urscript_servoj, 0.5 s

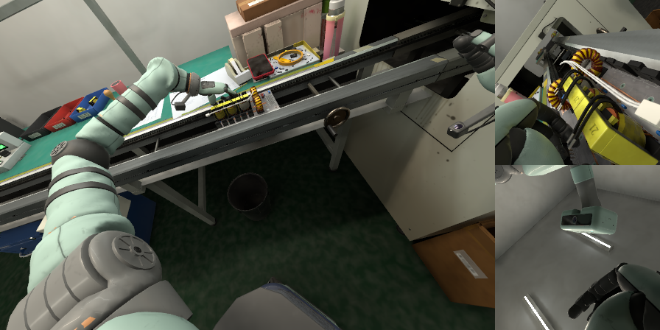R joints 86 37 -45 68 -135 -98 -139, 606 -7 959, 11 88 47, -84 -17 52, 9, tips 13 24 104, 13 55 105, 6 36 62. L joints 30 92 1 85 141 -68 -34, 602 454 782, 19 -9 -98, -68 70 -20, 11, tips 14 -23 90, 15 -56 92, 5 -37 62. Torso joints 44. Camera 290 56 1101, 35 50 -79, 55 -79 -27
servoj([1.4959, 0.6521, -0.7904, 1.1804, -2.3480, -1.7061, -2.4233]) # right
rq_move(227) # right
set_thumb([0.013, 0.024, 0.104]) # right
set_index([0.013, 0.055, 0.105]) # right
set_middle([0.006, 0.036, 0.062]) # right
servoj([0.5251, 1.5999, 0.0262, 1.4777, 2.4666, -1.1806, -0.5926]) # left
rq_move(219) # left
set_thumb([0.014, -0.023, 0.090]) # left
set_index([0.015, -0.056, 0.092]) # left
set_middle([0.005, -0.037, 0.062]) # left
set_torso([0.044])

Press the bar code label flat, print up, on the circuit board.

servoj([1.4967, 0.6507, -0.7906, 1.1774, -2.3477, -1.7076, -2.4220]) # right
rq_move(226) # right
set_thumb([0.013, 0.025, 0.104]) # right
set_index([0.013, 0.056, 0.105]) # right
servoj([0.4278, 1.5568, 0.1291, 1.5102, 2.4420, -1.1063, -0.6559]) # left
rq_move(217) # left
set_thumb([0.014, -0.022, 0.090]) # left
